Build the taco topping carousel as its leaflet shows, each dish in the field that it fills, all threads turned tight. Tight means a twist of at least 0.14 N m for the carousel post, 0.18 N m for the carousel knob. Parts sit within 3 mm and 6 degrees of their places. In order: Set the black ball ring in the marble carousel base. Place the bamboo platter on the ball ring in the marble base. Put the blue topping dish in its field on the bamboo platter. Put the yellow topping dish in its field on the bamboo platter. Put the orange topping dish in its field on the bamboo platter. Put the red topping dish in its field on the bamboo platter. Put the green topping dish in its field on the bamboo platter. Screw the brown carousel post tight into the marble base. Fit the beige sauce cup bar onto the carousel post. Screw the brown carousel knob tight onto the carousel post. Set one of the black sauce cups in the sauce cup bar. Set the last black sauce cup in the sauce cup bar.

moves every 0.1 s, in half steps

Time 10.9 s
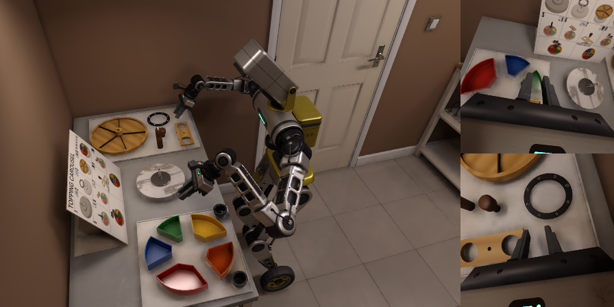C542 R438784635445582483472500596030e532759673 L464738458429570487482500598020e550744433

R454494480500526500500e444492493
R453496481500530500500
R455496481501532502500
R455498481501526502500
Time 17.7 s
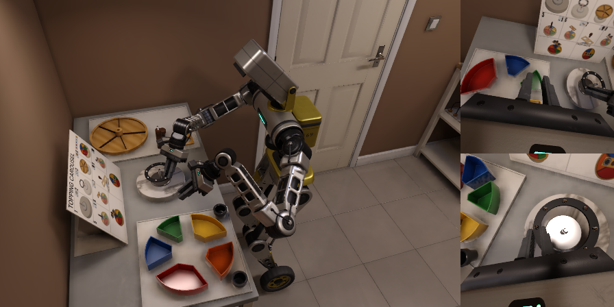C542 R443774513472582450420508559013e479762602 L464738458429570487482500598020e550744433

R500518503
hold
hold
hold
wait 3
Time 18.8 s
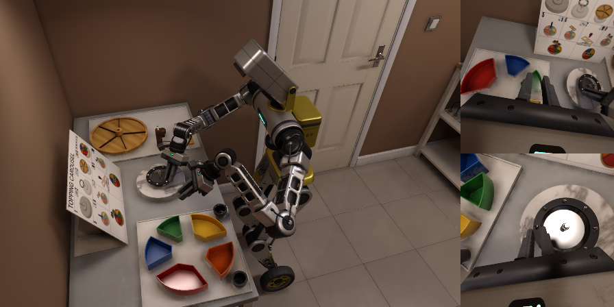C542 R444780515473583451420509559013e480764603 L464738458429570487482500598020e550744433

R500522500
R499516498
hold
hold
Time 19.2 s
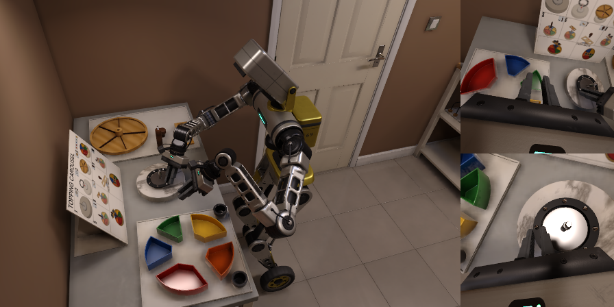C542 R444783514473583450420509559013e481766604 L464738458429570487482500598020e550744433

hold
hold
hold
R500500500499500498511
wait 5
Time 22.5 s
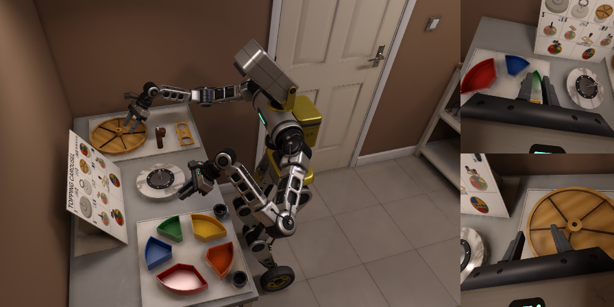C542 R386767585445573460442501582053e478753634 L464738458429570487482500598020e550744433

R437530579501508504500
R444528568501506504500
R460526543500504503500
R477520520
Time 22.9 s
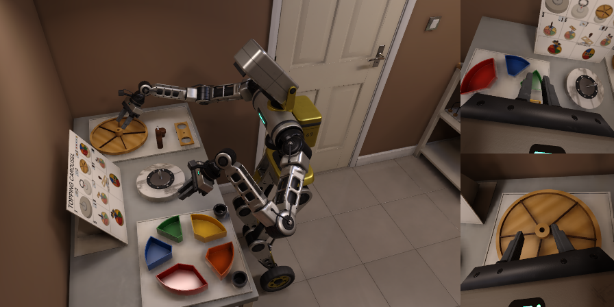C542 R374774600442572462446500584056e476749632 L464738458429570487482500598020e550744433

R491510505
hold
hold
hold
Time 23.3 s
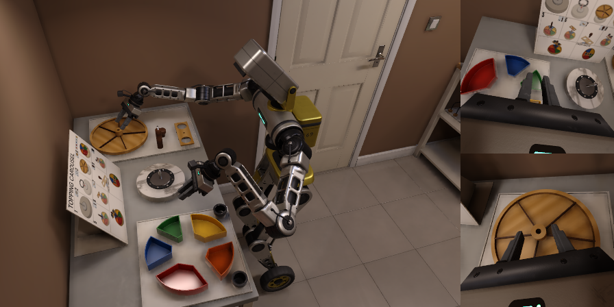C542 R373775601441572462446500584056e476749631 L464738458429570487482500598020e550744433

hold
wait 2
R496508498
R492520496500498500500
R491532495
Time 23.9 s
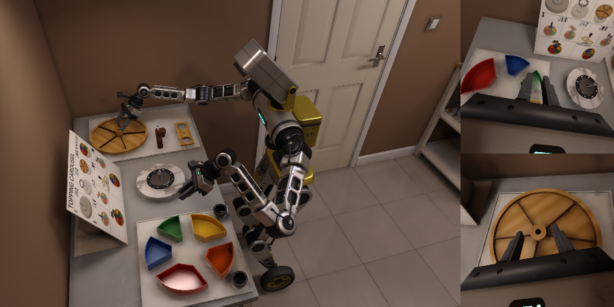C542 R373776600441572462446500584056e475749630 L464738458429570487482500598020e550744433

R490538493
R491532495
R495522496
R497510500
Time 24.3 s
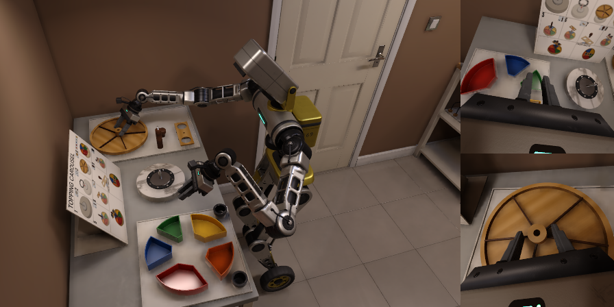C542 R371784599442572462445500584056e474749627 L464738458429570487482500598020e550744433

hold
hold
R500500500500500500460
R500500500500500500460
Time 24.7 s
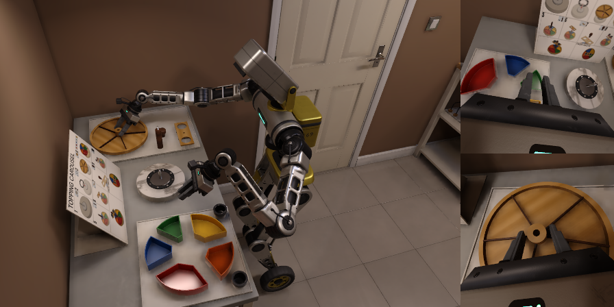C542 R371784599442572462445500584035e474749627 L464738458429570487482500598020e550744433

R500500500500500500460
R500500500500500500490
R500500500500500500490
R500500500500500500490
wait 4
R500486500
R500468500500502500500
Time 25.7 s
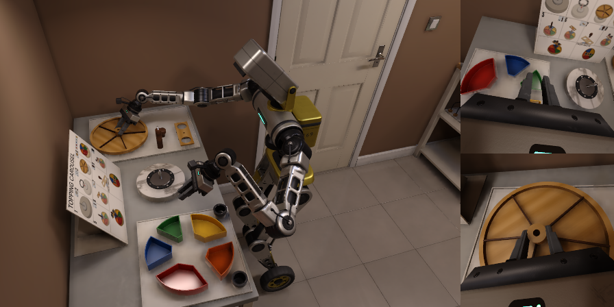C542 R371783599442572462445500584033e474749627 L464738458429570487482500598020e550744433

R498436501500508500500
R500410500500514500500e496482508
R507396492498520501500
R512394483498524501500
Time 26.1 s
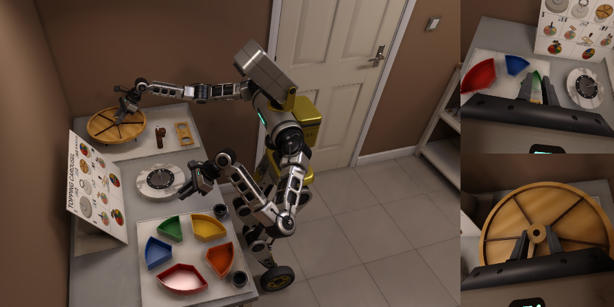C542 R371764598438572470457500590033e474745629 L464738458429570487482500598020e550744433

R526404468500528500500
R537416453498532501500
R551440438500534503500
R559460426500532500500
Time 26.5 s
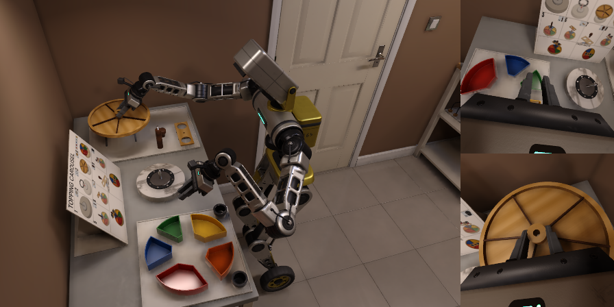C542 R381748587432572487481500598033e473743628 L464738458429570487482500598020e550744433

R563480418500530500500e492500471
R565494417498528501500e490486477
R566504416500526500500e490478477
R568506417499524498500e486466468
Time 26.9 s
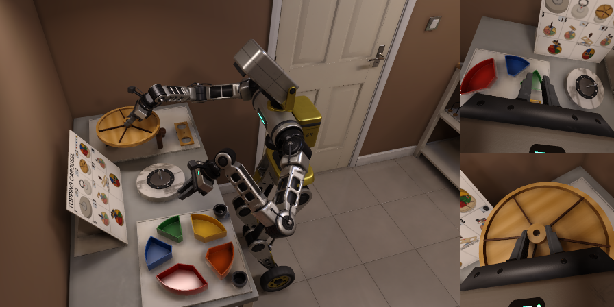C542 R395747569430572502503500600033e471741622 L464738458429570487482500598020e550744433

R566506416499524498500e485462458
R568506417500524500500e486458445
R568506417500524500500e488454436
R568504417500524500500e493448429
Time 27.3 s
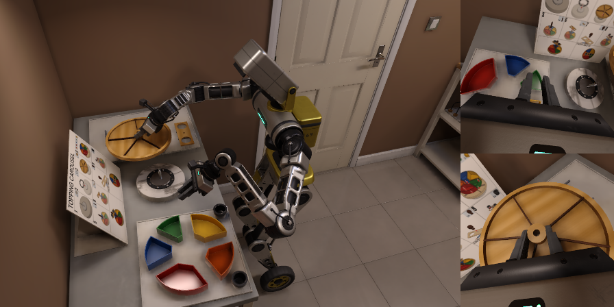C542 R410749551432572516522500597033e468732610 L464738458429570487482500598020e550744433

R568504417500524500500e500450422
R568506417500522500500e507454414
R568512417500522500500e516456409 Le498502501
R566518421500522500500e525458408
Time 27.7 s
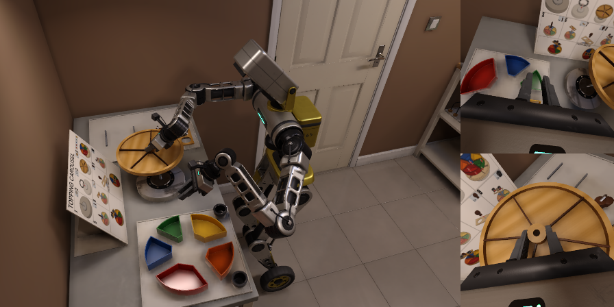C542 R425751533436572528540500592033e469721591 L464738458429570487482500598020e550744433

R556532434500516500500e527468426
R541544448498508501500e523482444
R522540470e513500467
R510530490e503510488
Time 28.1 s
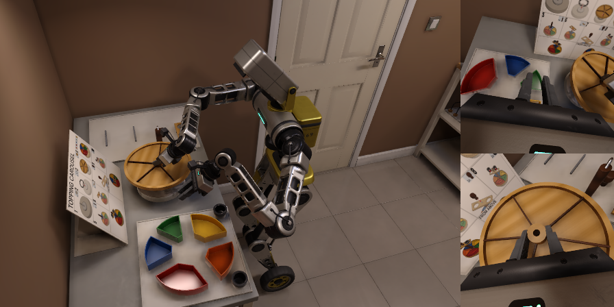C542 R433760523438572532545500589033e474717578 L464738458429570487482500598020e549744433

R503516500
R500504500
hold
hold
hold
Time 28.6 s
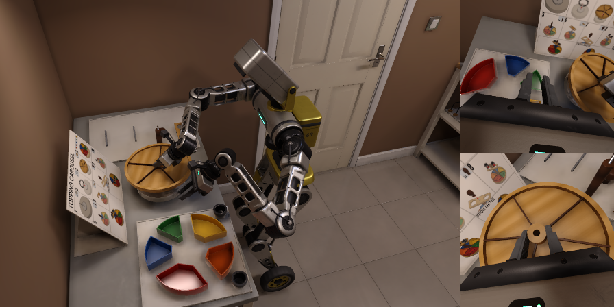C542 R433762523438572531545500589033e474719578 L464738458429570487482500598020e550744433

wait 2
R501506502
R501514502501498502500
R501518502
R500520500
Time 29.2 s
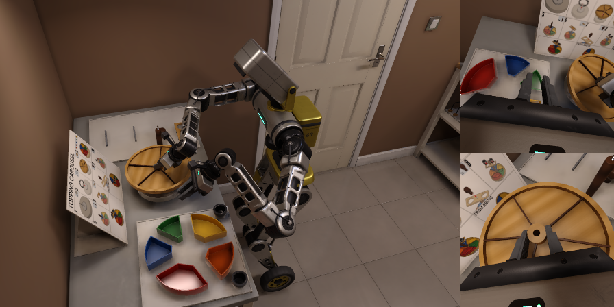C542 R433765523437571531544500590033e474720578 L464738458429570487482500598020e550744433

R500522500
R502522499
R502528499
R500534500
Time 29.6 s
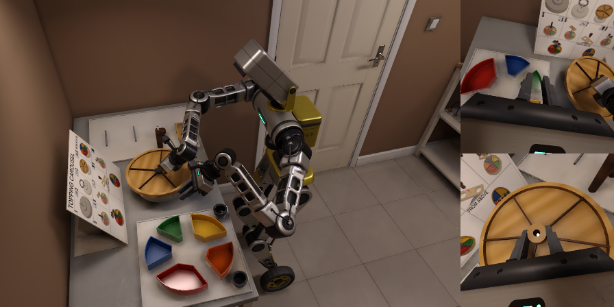C542 R433771523437571531544500590033e474723578 L464738458429570487482500598020e550744433

R501530502
R501522502
R500518500
R500512500
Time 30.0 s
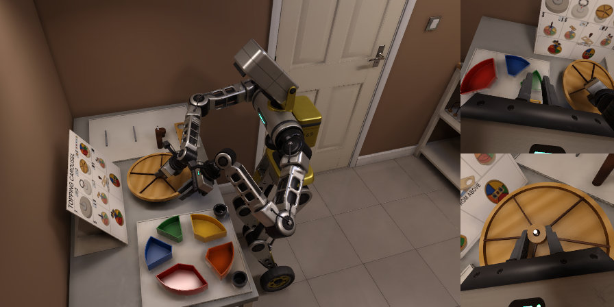C542 R433777523437571531544500590033e474726578 L464738458429570487482500598020e550744433

R503506500
hold
hold
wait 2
R500500500500500500519
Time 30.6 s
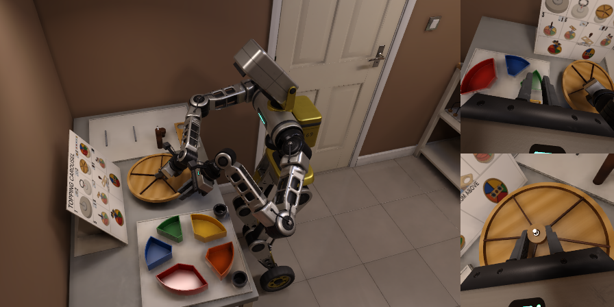C542 R433778523437571531544500590033e474727577 L464738458429570487482500598020e550744433

hold
hold
hold
hold
hold
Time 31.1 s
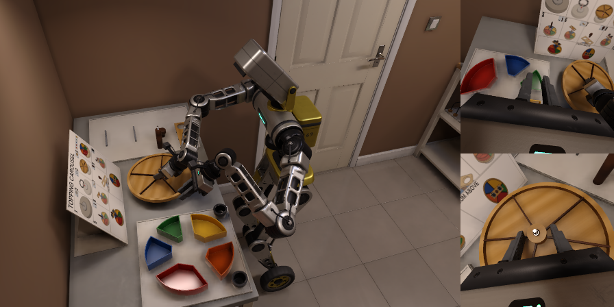C542 R433778523437571531544500590052e474727577 L464738458429570487482500598020e550744433

R500488500 L495510494500504500500
R500474500 L489524489499510498500
R499454506500496500500 L481542479499518496500
R497438515500492500500 L474558472501526494500
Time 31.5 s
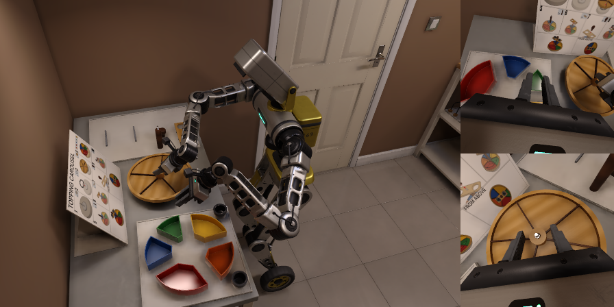C542 R433770524436571530542500591052e474724579 L461745455430571494492500600020e553746433

R492436536500486500500 L471566469501534494500
R491442557502480499500 L472566471498536494500
R491450573501474502500 L474562472498536494500
R490458579501468502500 L475560474500536493500
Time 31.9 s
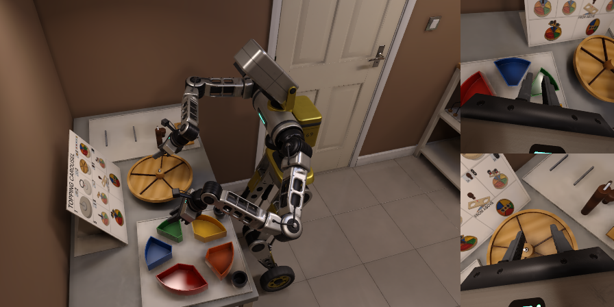C542 R431759535432571520529500596052e469716596 L455758449434574511516500599020e556749433

R488464583500466500500 L476558476498536494500
R487466588500466500500 L477556477496534495500
R488468593500466500500 L479556476496528495500
R488468593500468500500 L479554476498520497500
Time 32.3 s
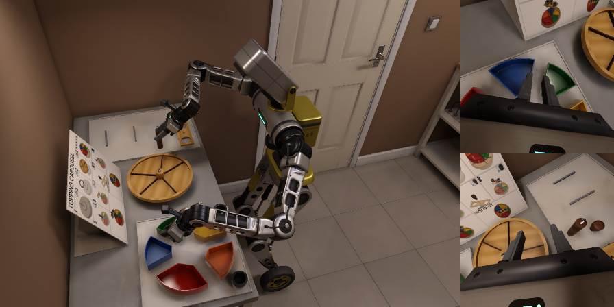C542 R428750557429570499499500600052e470712626 L449772443442577527542500591020e550751436

R488470593500468500500 L482542483499510498500
R490470591501468502500 L488530491
R491468593501470502500e571502615 L495514496
R490468591500470500500e577502600
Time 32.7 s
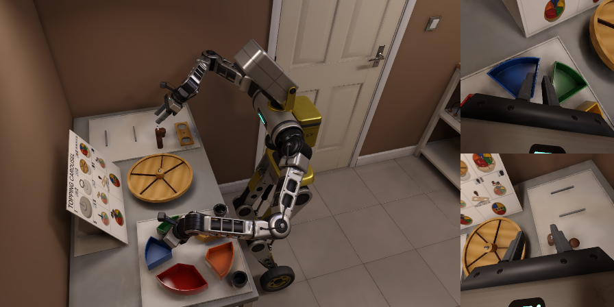C542 R426743578430570482475500597052e483712654 L447778441443578528545500589020e547753438

R492474582500472500500 L499500498
R493478569498478501500
R493484553500488500500
R495488539
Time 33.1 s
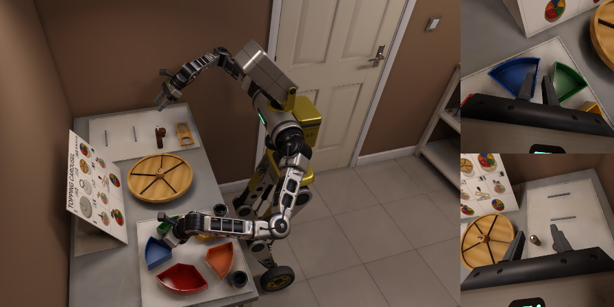C542 R424738592433569473462500593052e496715667 L447778441443578528544500590020e547753438

R496494521
hold
R500500500
hold
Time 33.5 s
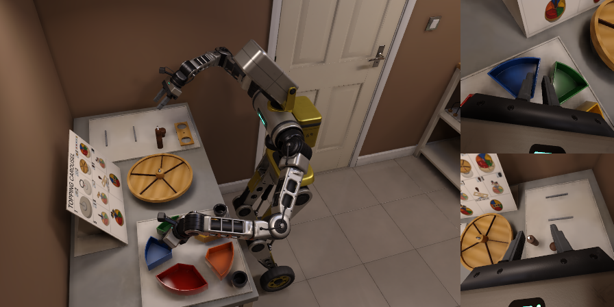C542 R424738594433570473462500593052e498715669 L447778441443578528544500590020e547753438

hold
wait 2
L498510501
L495520504
L490534507
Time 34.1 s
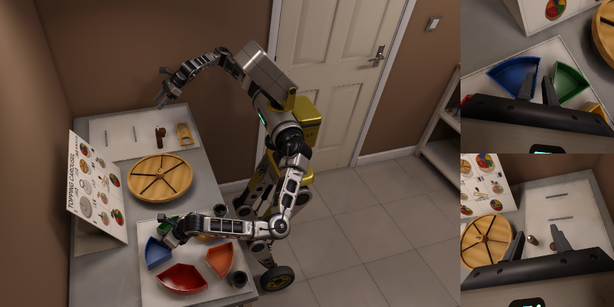C542 R424738593433570473462500593052e497715669 L447780441443578528544500590020e547754438

L488542507
L491538505
L494524505
L497512502
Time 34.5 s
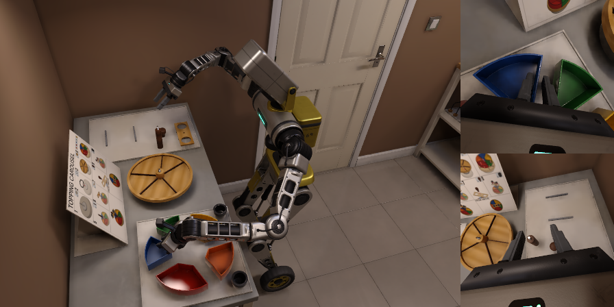C542 R424738593433570473462500593052e497715669 L445788443443578528544500590020e546757440

hold
hold
L500500500500500500480
hold
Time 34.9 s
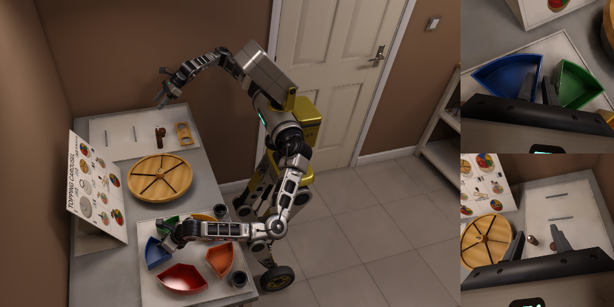C542 R424738593433570473462500593052e497715669 L444788443443578528544500590016e546757440

hold
hold
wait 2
L500486500
L500468503
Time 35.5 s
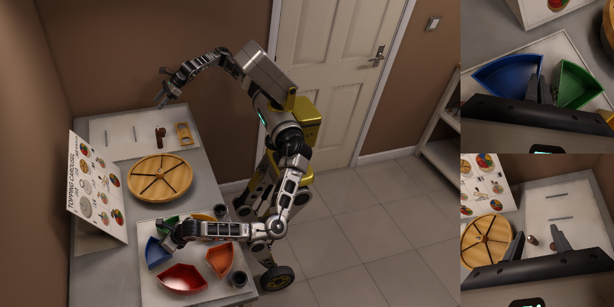C542 R424738593433570473462500593052e497715669 L445787443444578528544500590003e546757440

L492444516500496500500
L485430537500492500500
L475436562498488501500e470494510
L468450583498486501500
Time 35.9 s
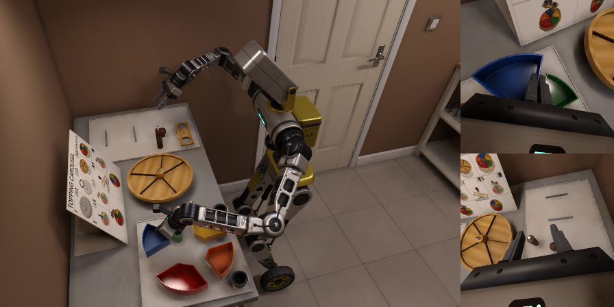C542 R424738593433570473462500593052e497715669 L441774451442578524539500592003e542754440

L462466595500484500500
L459476597501484502500
L460484599501486502500
L463486599501486502500
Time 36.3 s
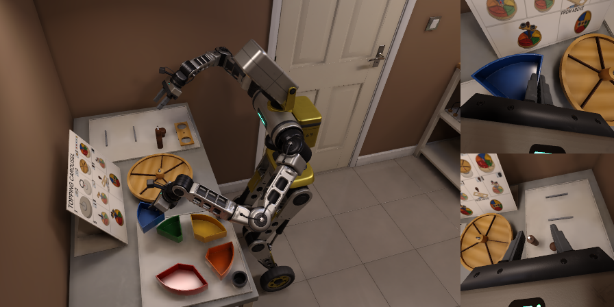C542 R424738593433570473462500593052e497715669 L433769472440578517528500596003e530755447

L461488601500486500500
L460490599500488500500
L460490599498488501500
L463488599498486501500
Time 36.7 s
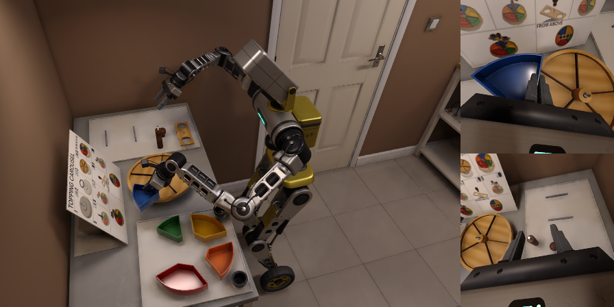C542 R424738593433570473462500593052e497715669 L424767494438578511518500598003e517754460

L463488599501486502500
L462490598501488502500e450488582
L467494588498490501500
L473496576498492501500
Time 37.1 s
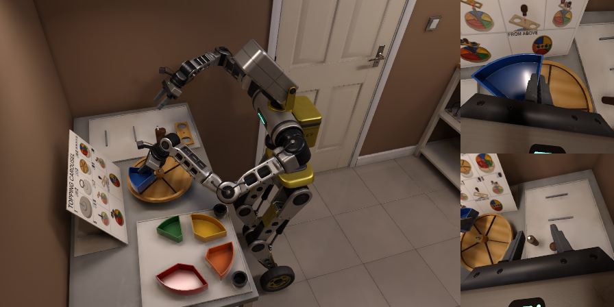C542 R424738593433570473462500593052e497715669 L416765516437578505508500600003e506751477

L481500550
L491506527e489488516
R500500500 L497504510
hold
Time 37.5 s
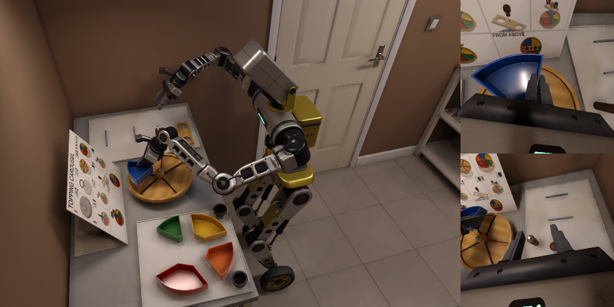C542 R424738593433570473462500593052e497715669 L413766523437578504506500600003e503748482

L500500500
hold
hold
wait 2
L500510500499500498500
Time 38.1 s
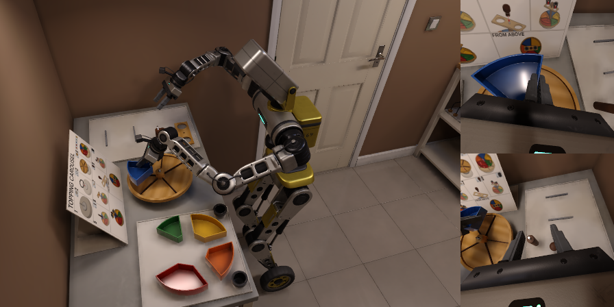C542 R424738594433570473462500593052e498715669 L413766523437578504507500600003e503748482

L500522500
L500534500
L502540499e506512495
L502534499e504506492
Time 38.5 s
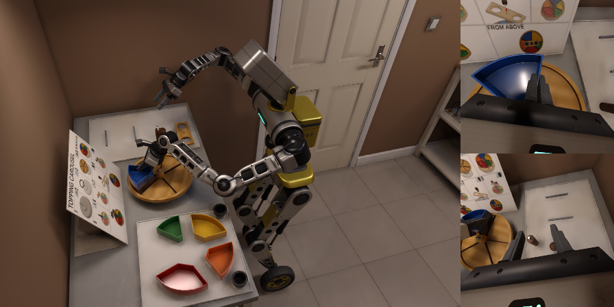C542 R424738594433570473462500593052e498715669 L413773523438578504506501600003e504751482

L500522500e501498492
L500516500502500499500
L500512500
L503508500
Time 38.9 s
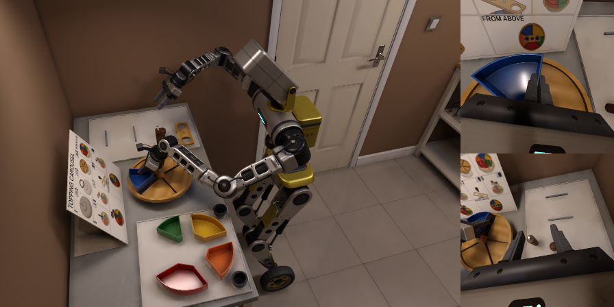C542 R424738594433570473462500593052e498715669 L413777523438578504506500600003e504751481

hold
hold
hold
hold
L500500500500500500510
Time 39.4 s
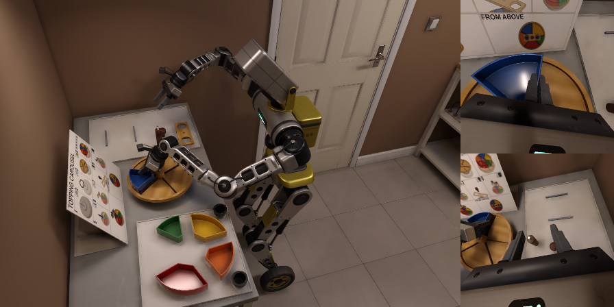C542 R424738594433570473462500593052e498715669 L413778523438578504506500600005e505751481

hold
hold
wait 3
L500488500
L500472500
